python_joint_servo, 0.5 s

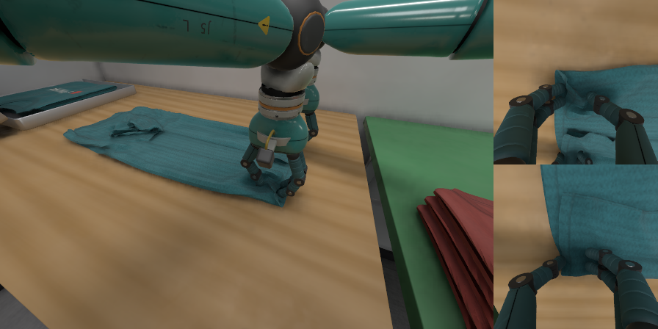R joints 57 50 -49 79 69 -88 -12, 516 -290 20, 0 -1 -100, 70 71 0, 28, tips 0 -23 146, 12 22 146, -12 22 147. L joints 83 -1 -76 63 -109 81 126, 397 -170 20, 4 -4 -100, 70 71 0, 30, tips 0 24 145, 12 -23 147, -12 -22 147. Torso joints 487. Base. Head -22 38. Camera 187 -32 258, 73 -30 -61, -38 -93 0
right.servo_j([0.992, 0.879, -0.860, 1.372, 1.202, -1.536, -0.204])
right.gripper.move(0.028)
right.move_thumb(0.000, -0.023, 0.146)
right.move_index(0.012, 0.022, 0.146)
right.move_middle(-0.012, 0.022, 0.147)
left.servo_j([1.451, -0.016, -1.327, 1.104, -1.897, 1.405, 2.199])
left.gripper.move(0.030)
left.move_thumb(0.000, 0.024, 0.145)
left.move_index(0.012, -0.023, 0.147)
left.move_middle(-0.012, -0.022, 0.147)
torso.move(0.487)
base.move(0.000, 0.000, 0.000)
head.move(-0.385, 0.662)

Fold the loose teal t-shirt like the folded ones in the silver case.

right.servo_j([1.004, 0.862, -0.867, 1.347, 1.197, -1.539, -0.208])
right.gripper.move(0.012)
right.move_thumb(0.000, -0.014, 0.146)
right.move_index(0.012, 0.015, 0.146)
right.move_middle(-0.012, 0.013, 0.147)
left.servo_j([1.449, -0.006, -1.329, 1.103, -1.899, 1.402, 2.191])
left.gripper.move(0.013)
left.move_thumb(0.000, 0.016, 0.146)
left.move_index(0.012, -0.015, 0.147)
left.move_middle(-0.012, -0.012, 0.147)
